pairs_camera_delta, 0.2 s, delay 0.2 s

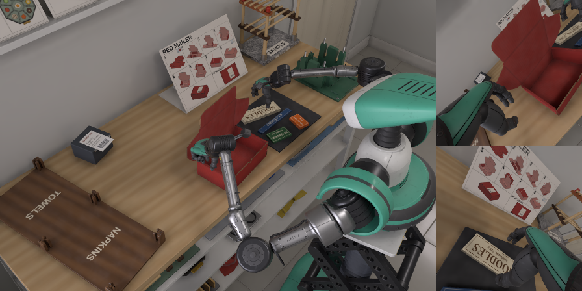R 186 -197 1921, 0 69 72, -52 -62 59, 76, tips 15 1 124, 24 92 125, 7 93 125, -10 41 66, -22 39 60. L -33 60 1521, 0 69 72, 54 61 -58, 28, tips 15 -25 124, 24 -68 125, 7 -68 125, -10 -40 66, -21 -39 60. Base. Camera 1330, 0 -70 -71

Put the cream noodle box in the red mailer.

R: position x=+3 y=+39 z=+56 rotation rx=-0.2 ry=+1.7 rz=+1.5 grip=+1 thumb thumb_x=+0 thumb_y=+0 thumb_z=+0 index index_x=+0 index_y=+0 index_z=+0 middle middle_x=+0 middle_y=+0 middle_z=+0 ring ring_x=+0 ring_y=+0 ring_z=+0 little little_x=+1 little_y=+0 little_z=+0 | L: position x=+0 y=+0 z=+0 grip=+1 thumb thumb_x=+0 thumb_y=+0 thumb_z=+0 index index_x=+0 index_y=+0 index_z=+0 middle middle_x=+0 middle_y=+0 middle_z=+0 ring ring_x=+0 ring_y=+0 ring_z=+0 little little_x=+1 little_y=+0 little_z=+0 | base forward=+0 left=+0 turn_left=+0.0
